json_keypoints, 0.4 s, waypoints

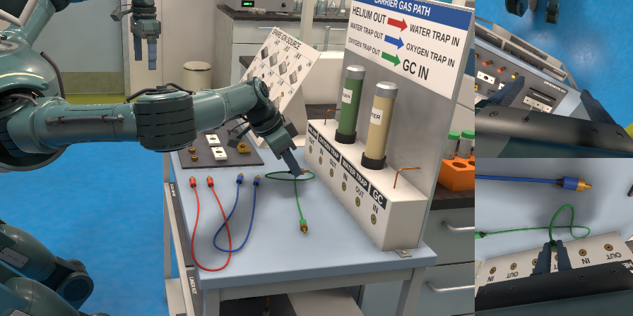R 585 -340 59, 53 -16 -83, 29 96 1, 12. L 430 214 189, 0 0 -100, 0 100 0, 110. Base. Camera -19 -1112 512, 46 79 -41, 87 -48 5
{"right": {"points": [521.7, -320.7, 158.6, 580.7, -355.1, 58.6, 590.1, -324.2, 58.8]}, "left": {"points": [430.1, 214.1, 309.1, 430.2, 279.1, 189.1, 430.1, 149.1, 189.1]}, "base": [0.0, 0.0, 0.000]}

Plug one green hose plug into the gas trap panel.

{"right": {"points": [546.6, -326.7, 155.2, 607.2, -354.1, 54.9, 612.9, -335.0, 55.0]}, "left": {"points": [430.2, 214.2, 309.1, 430.2, 279.2, 189.1, 430.2, 149.2, 189.0]}, "base": [-0.1, -0.1, 0.000]}
